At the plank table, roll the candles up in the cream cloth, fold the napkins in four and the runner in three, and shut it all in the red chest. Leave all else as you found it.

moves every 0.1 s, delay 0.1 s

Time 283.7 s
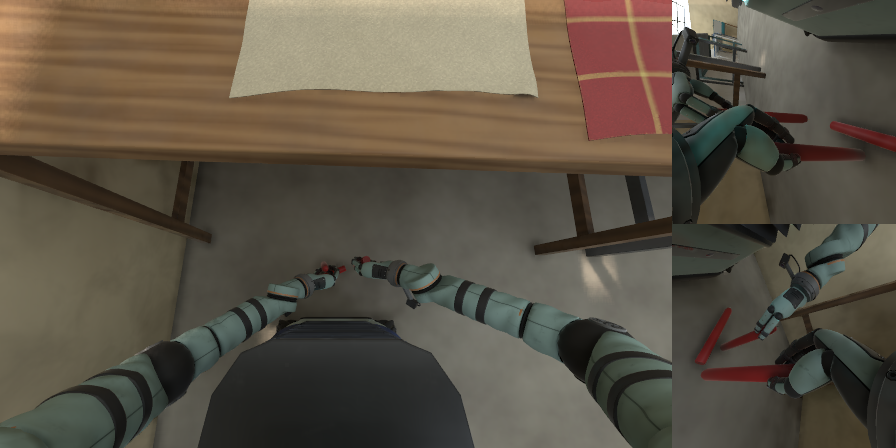C577 R521693269487591540401486501017t512525604i518554605m504555605e594603227 L492710264502586550400500504015t512476604i518450605m503447606e434612219 E500546

L498491502t502482494i499507497m501510496
L496483505500499500500i499508497
L492481508500498499500t502481493
L488483511500497499500
L484489514500495499500
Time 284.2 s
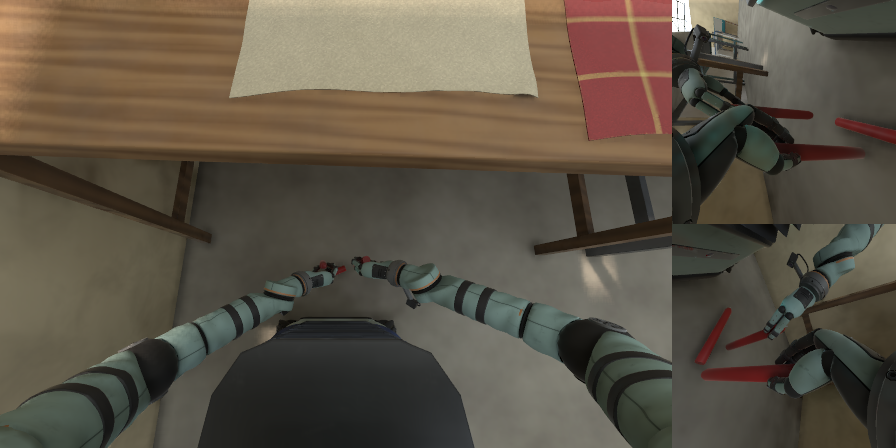C577 R521693269487591540401486501017t512525604i518554605m504555605e594603227 L490704267501587550400500501014t513475604i518451604m503447606e423610221 E500546

L481495516500494498500
L480497516500493498500t501482494m501511495
L479497516501492498500
Rt502512497 L479497517501492498500
L480497517500493498500
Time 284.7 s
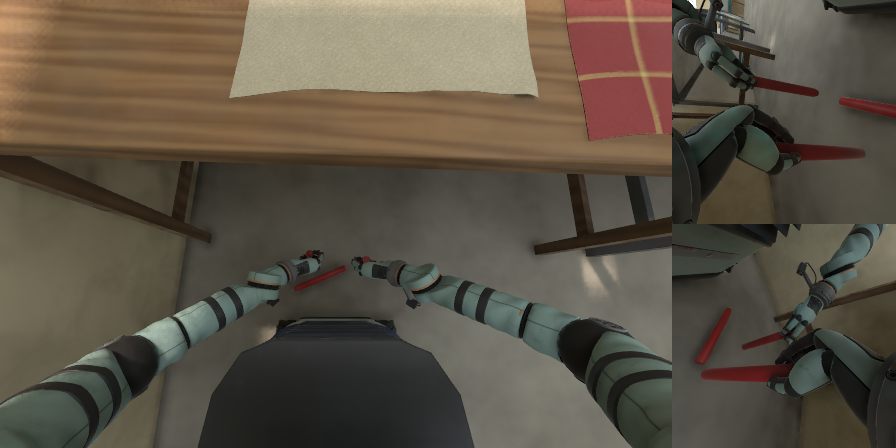C577 R521693269487591540401486501017t512525604i518554605m504555605e594603227 L479702276497587550401504488014t513475604i518450604m503447606e419609221 E500546

L480497517500493498500
L480497517501493499500
L479497516501493499500
L480497515500493498500
L484498512500494499500
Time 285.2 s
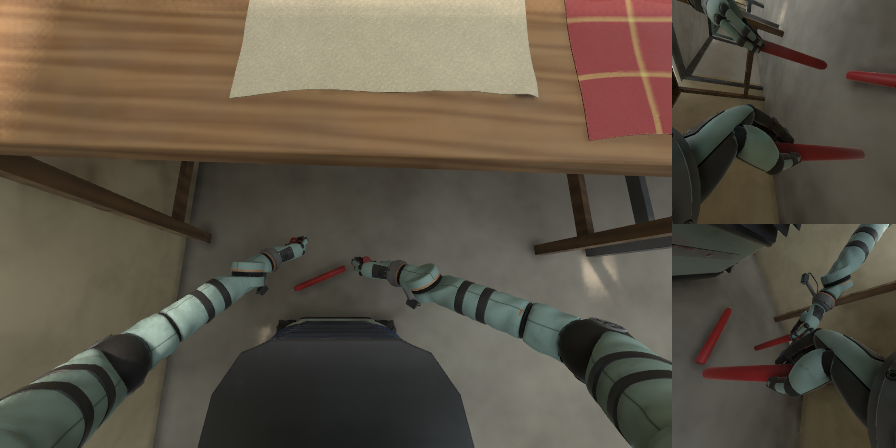C577 R521693269487591540401486501017t513524605i518554605m504555605e594603227 L468701286494587549403507475014t513475604i518450604m503447606e417608223 E500546

L490498509500496499500
L495498504
hold
hold
hold
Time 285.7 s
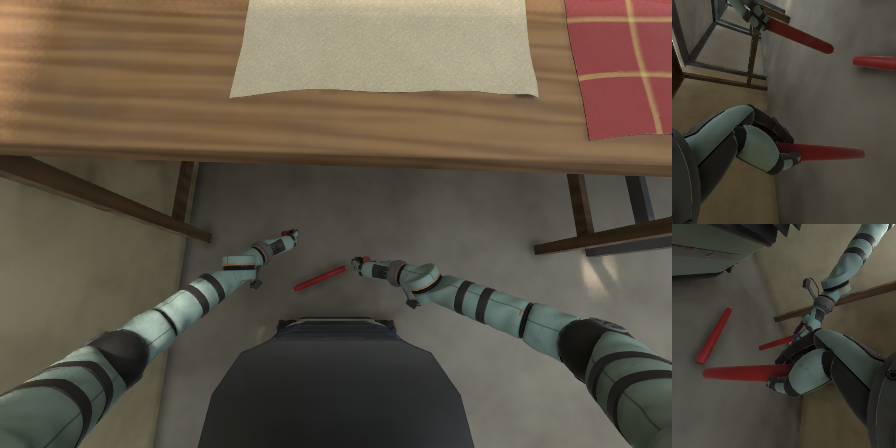C577 R521693268487591540401486501017t513524605i518554605m504555605e594603227 L464701289493587548405508470014t513475604i518450604m503447606e417608224 E500546

B496500500
B484499498
B469497497
Rt500512497 B457495496
L500496499 B450495495
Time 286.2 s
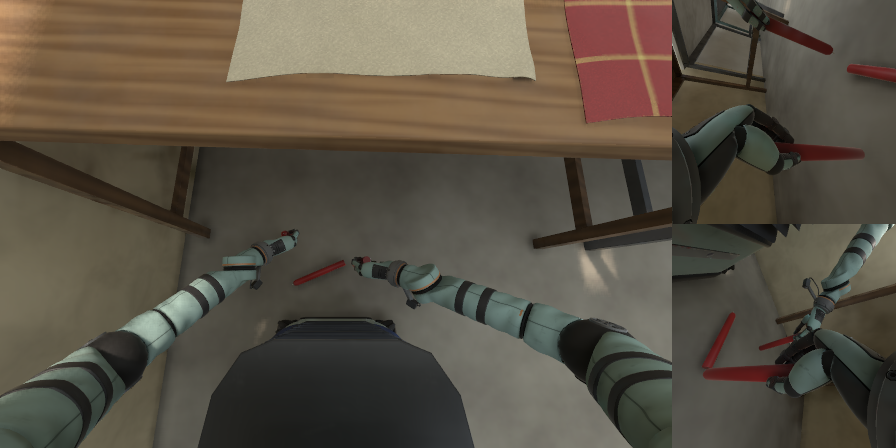C577 R521692268487591540401486501017t513524605i518554605m504554605e595602223 L464701288493587548405508471014t513475604i518450604m503447606e417608220 E500546

B449495494
B454496495
B464497496
Lt500482494i499507498m501512495 B479498498
hold
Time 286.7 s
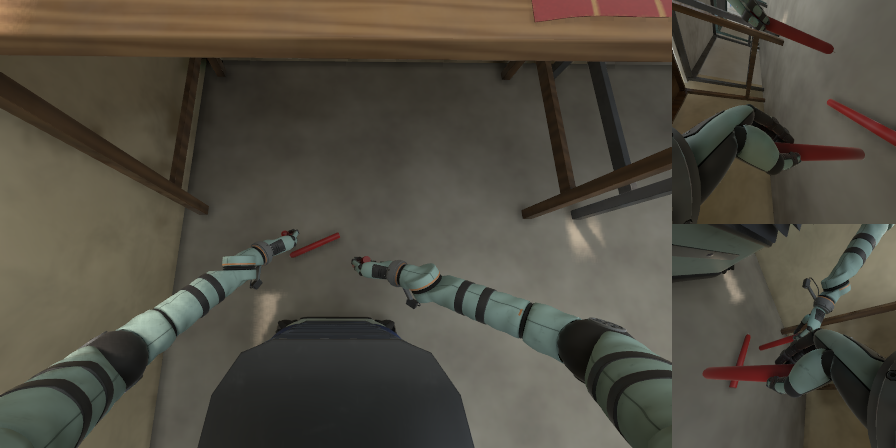C577 R521693270487590541401486501017t513524605i518554605m504555605e594603228 L464701290493587549405508471014t513475604i518450604m503447606e417608225 E500546

hold
hold
hold
hold
hold
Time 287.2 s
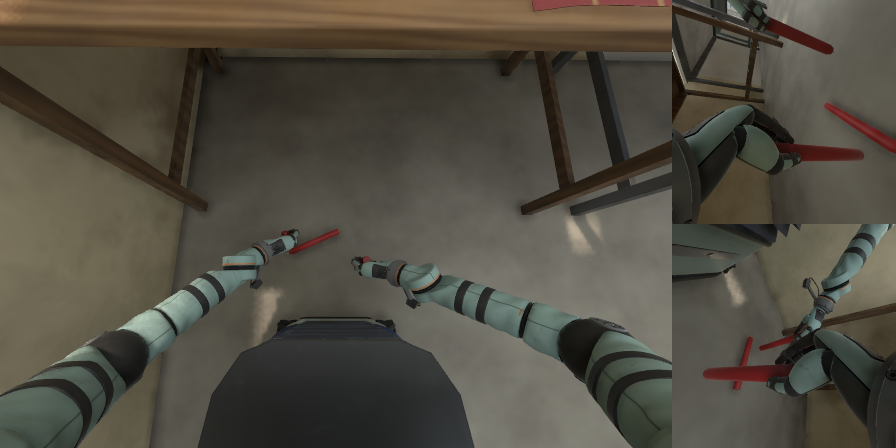C577 R521693269487591540401486501017t513524605i518554605m504555605e594603227 L464701289493587548405508471014t513475604i517450605m503447606e417608224 E500546

hold
L500502500
L501505500
L502508500
L501510500
